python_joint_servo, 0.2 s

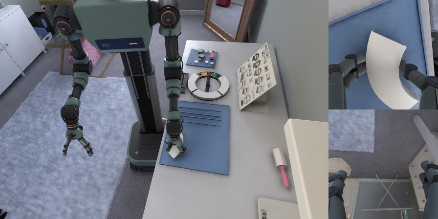R joints -13 10 101 9 -54 -88, 470 -290 137, 55 0 -83, 0 100 0, 126, tips 0 -75 146, 12 74 147, -12 74 147. L joints 0 1 78 1 -77 58, 399 244 35, -1 0 -100, -53 -85 0, 51, tips 0 34 145, 12 -33 146, -12 -34 146. Torso joints 880. Base. Camera 984 287 1121, -63 -9 -77, -4 100 -8
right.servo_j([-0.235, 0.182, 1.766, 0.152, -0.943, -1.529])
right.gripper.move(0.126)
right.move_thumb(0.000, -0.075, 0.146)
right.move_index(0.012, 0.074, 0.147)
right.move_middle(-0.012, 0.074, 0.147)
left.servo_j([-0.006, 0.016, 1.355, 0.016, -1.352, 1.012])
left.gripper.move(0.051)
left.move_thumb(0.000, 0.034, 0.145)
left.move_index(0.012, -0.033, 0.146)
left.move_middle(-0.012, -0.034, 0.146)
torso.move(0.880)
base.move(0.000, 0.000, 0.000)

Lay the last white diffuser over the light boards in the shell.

left.servo_j([-0.025, 0.022, 1.458, 0.021, -1.437, 1.018])
left.gripper.move(0.036)
left.move_thumb(0.000, 0.014, 0.139)
left.move_index(0.012, -0.017, 0.143)
left.move_middle(-0.012, -0.017, 0.143)
